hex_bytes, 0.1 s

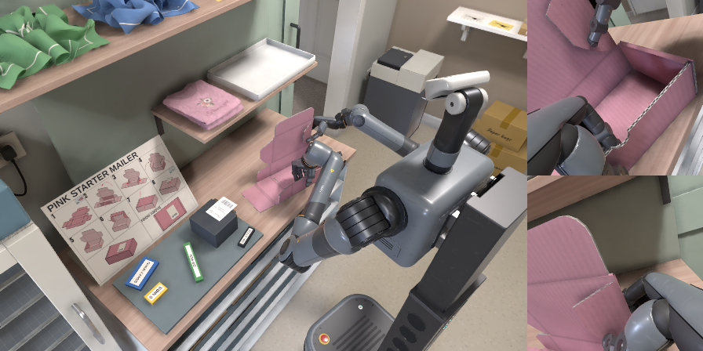R 173 956 1170, -64 57 -52, -62 1 78, 10, tips 17 34 122, 25 60 124, 6 61 123, -14 61 120. L 164 1044 1024, 6 99 -13, 43 -15 -89, 0, tips 14 -25 122, 23 -41 121, 6 -40 120, -13 -47 121. Base. Camera 1933, 0 71 71, 100 0 0

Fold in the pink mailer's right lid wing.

7C27F17D182178F7FEB487FF79780880E86980280084A8017F8841801800800800800800800FFF800800800800800800800800800800800800800800800
